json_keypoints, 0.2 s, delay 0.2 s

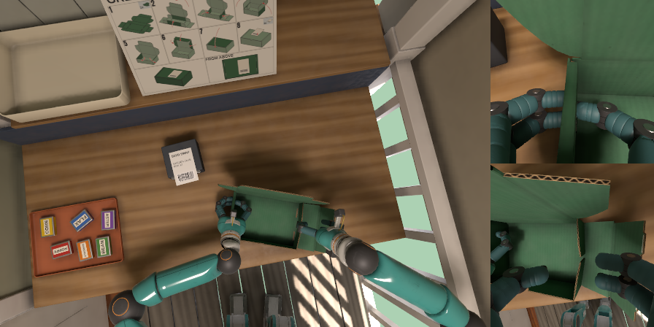R 558 -121 157, 28 26 -93, -5 -96 -28, 45, tips 0 -32 129, 12 30 131, -12 30 131. L 628 122 34, 77 -3 -64, -11 -99 -9, 4, tips 0 11 129, 12 -11 130, -12 -10 130. Base. Camera 601 95 1089, 14 -1 -99, 2 -100 1
{"right": {"points": [524.4, -152.6, 267.5, 559.1, -90.2, 165.8, 555.9, -152.6, 147.3], "thumb": [0.0, -32.0, 129.3], "index": [11.5, 30.3, 130.6], "middle": [-11.5, 30.2, 130.6]}, "left": {"points": [536.3, 125.3, 111.4, 626.8, 109.7, 33.2, 629.5, 133.8, 35.4], "thumb": [0.0, 10.8, 129.2], "index": [11.5, -11.1, 130.5], "middle": [-11.5, -10.3, 130.2]}, "base": [0.0, 0.0, 0.000]}

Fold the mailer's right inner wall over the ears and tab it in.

{"right": {"points": [521.3, -252.1, 247.8, 561.0, -182.2, 152.9, 555.8, -242.4, 128.7], "thumb": [0.0, -31.9, 129.4], "index": [11.5, 29.9, 130.5], "middle": [-11.5, 31.0, 130.8]}, "left": {"points": [536.3, 124.9, 111.0, 627.2, 112.1, 33.0, 629.4, 131.9, 34.9], "thumb": [0.0, 0.4, 122.9], "index": [11.5, 1.4, 122.5], "middle": [-11.5, 0.9, 123.7]}, "base": [0.1, 0.0, 0.000]}
